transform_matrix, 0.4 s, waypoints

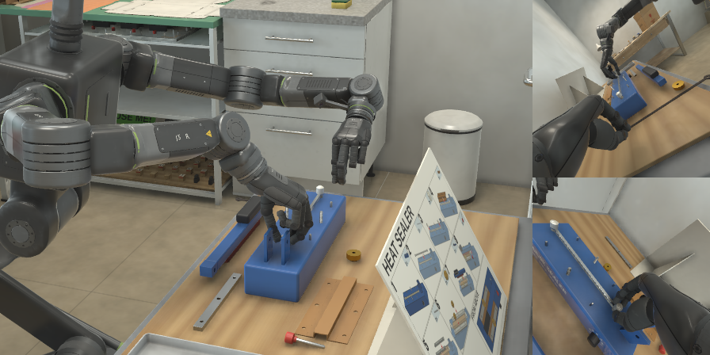R 536 -220 96, 0 0 -100, 98 20 0, 10, tips 15 34 124, 24 57 126, 6 60 126, -10 40 66, -21 39 59. L 603 119 69, -6 -37 -93, 15 91 -38, 0, tips 13 -42 124, 24 -48 125, 6 -53 124, -10 -42 60, -22 -41 54. Base. Camera 735 -1506 753, -16 91 -39, 98 17 -1
right matrix: -0.197 0.980 -0.002 0.536 0.980 0.197 0.002 -0.220 0.002 -0.001 -1.000 0.096; gripper: 0.010; thumb: 0.015 0.034 0.124; index: 0.024 0.057 0.126; middle: 0.006 0.060 0.126; ring: -0.010 0.040 0.066; little: -0.021 0.039 0.059
left matrix: -0.987 0.145 -0.064 0.603 0.159 0.915 -0.372 0.119 0.005 -0.377 -0.926 0.069; gripper: 0.000; thumb: 0.013 -0.042 0.124; index: 0.024 -0.048 0.125; middle: 0.006 -0.053 0.124; ring: -0.010 -0.042 0.060; little: -0.022 -0.041 0.054
base: 0.000 0.000 0.000

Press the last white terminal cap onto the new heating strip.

right matrix: -0.197 0.980 -0.003 0.536 0.980 0.197 0.002 -0.220 0.002 -0.002 -1.000 0.101; gripper: 0.000; thumb: 0.016 0.045 0.121; index: 0.023 0.054 0.124; middle: 0.006 0.053 0.123; ring: -0.010 0.040 0.062; little: -0.020 0.039 0.056
left matrix: -0.987 0.145 -0.064 0.603 0.159 0.914 -0.373 0.119 0.005 -0.378 -0.926 0.069; thumb: 0.015 -0.045 0.123; index: 0.024 -0.049 0.125; middle: 0.006 -0.052 0.124; ring: -0.010 -0.041 0.059; little: -0.021 -0.041 0.054
